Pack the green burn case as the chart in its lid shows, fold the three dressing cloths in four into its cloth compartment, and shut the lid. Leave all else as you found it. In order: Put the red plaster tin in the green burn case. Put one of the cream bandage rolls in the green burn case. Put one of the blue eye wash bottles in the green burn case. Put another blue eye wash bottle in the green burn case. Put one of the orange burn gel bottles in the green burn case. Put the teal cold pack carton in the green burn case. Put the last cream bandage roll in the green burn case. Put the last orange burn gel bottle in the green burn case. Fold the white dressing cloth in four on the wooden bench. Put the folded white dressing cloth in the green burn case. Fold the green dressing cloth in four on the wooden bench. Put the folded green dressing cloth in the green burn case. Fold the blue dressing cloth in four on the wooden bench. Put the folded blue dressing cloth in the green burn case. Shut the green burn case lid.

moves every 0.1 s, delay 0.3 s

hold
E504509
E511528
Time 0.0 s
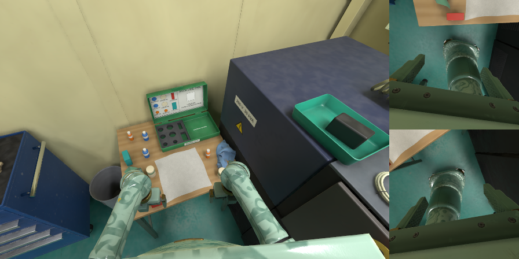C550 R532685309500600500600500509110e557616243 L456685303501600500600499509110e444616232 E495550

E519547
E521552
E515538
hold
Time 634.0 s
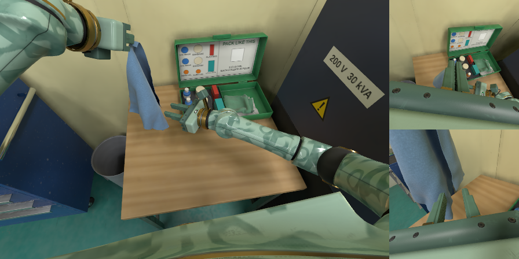C556 R477621353413523545546500589032e583596288 L461558353525556579595500470002e392560278 E489556

hold
hold
hold
hold
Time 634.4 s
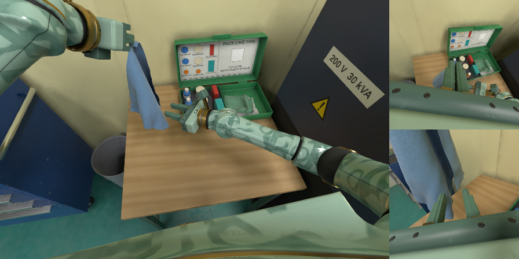C556 R477621353413523545546500589032e583596288 L461558353525556579595500470002e392560278 E489556

hold
hold
hold
R499500500
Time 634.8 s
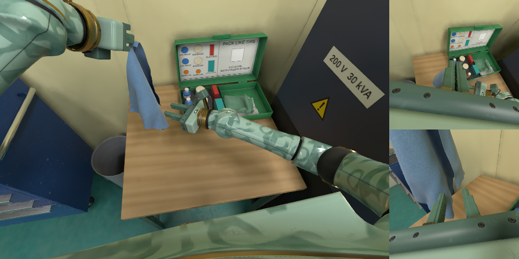C556 R477621353413523545546500589032e583596288 L461558353525556579595500470002e392560278 E489556

R497501501
R494501503
R492501504500500500497
R490502504
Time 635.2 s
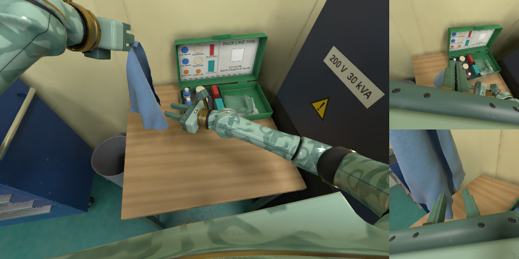C556 R477621353413523545546500589032e583596288 L461558353525556579595500470002e392560278 E489556

R490503505
R489503506
R488503506
R488503506
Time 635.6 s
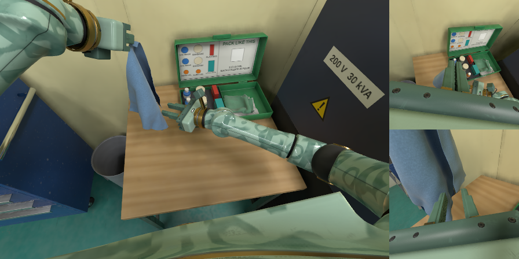C556 R474622354413523545546500589029e580596290 L461558353525556579595500470002e392560278 E489556

R489503506
R490502505
R492502504
R494502503
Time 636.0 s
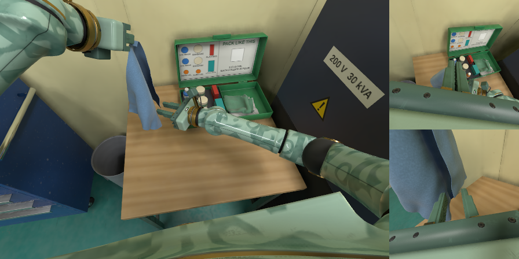C556 R469624357413522545546500589029e575594294 L461558353525556579595500470002e392560278 E489556

R496501502
R498500501
R500500500500500500497
hold
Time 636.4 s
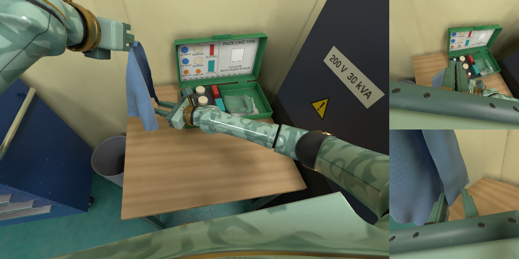C556 R465625359414522545546500589029e571592298 L461558353525556579595500470002e392560278 E489556

R500500500500500500503
hold
hold
hold
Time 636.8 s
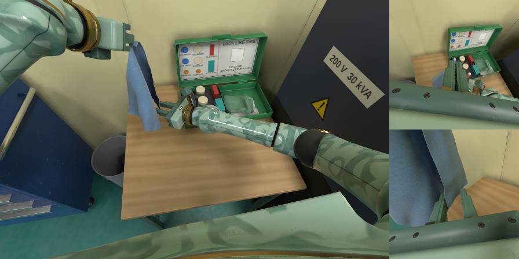C556 R465625359414522545546500589026e571592298 L461558353525556579595500470002e392560278 E489556

hold
R500499499
hold
hold
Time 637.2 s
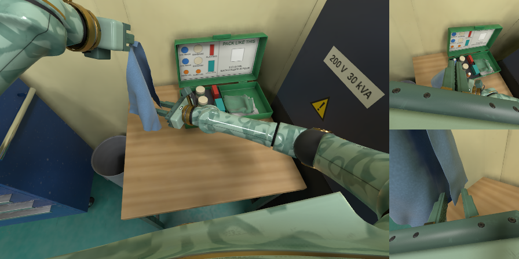C556 R465625359414522545546500589029e571592298 L461558353525556579595500470002e392560278 E489556

hold
hold
hold
R500500500500500500497
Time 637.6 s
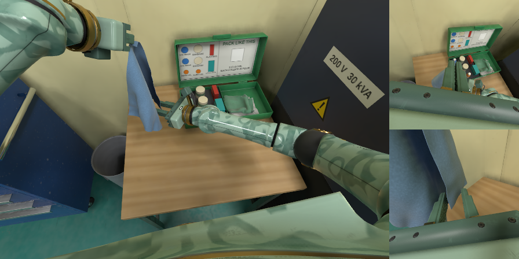C556 R465625359414523545546500589029e571592298 L461558353525556579595500470002e392560278 E489556

hold
R501499500500500500497
hold
R500499499500500500497
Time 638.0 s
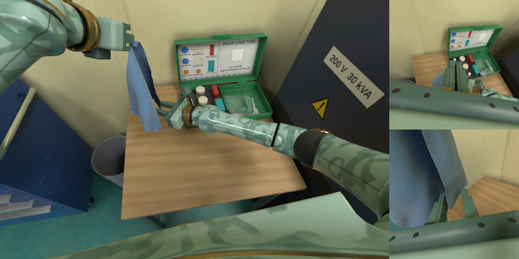C556 R465625359413522545546500589025e571592298 L461558353525556579595500470002e392560278 E489556

hold
R500500499500500500497
hold
R500500500500500500497
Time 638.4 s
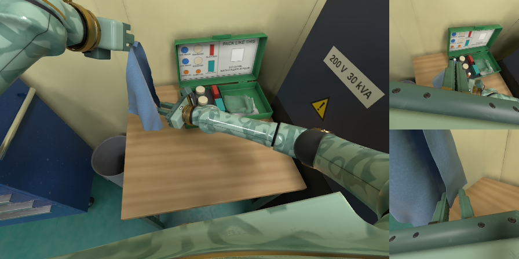C556 R465625359414523545546501589019e571592298 L461558353525556579595500470002e392560278 E489556

hold
R500499500500500500497
hold
R500499499500500500497
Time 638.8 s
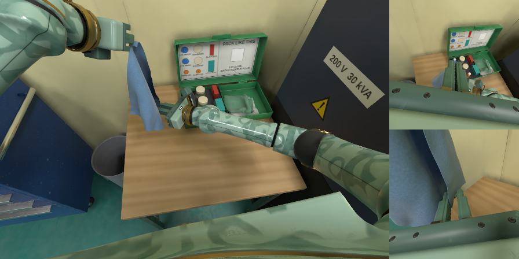C556 R465625359414523545546501589013e571592298 L461558353525556579595500470002e392560278 E489556

hold
R500500499501500500497
R500500500
hold
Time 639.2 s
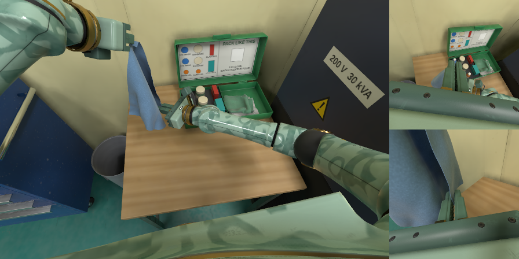C556 R465625359414523545546501589005e571592298 L461558353525556579595500470002e392560278 E489556

hold
hold
R500499499500500500507
hold
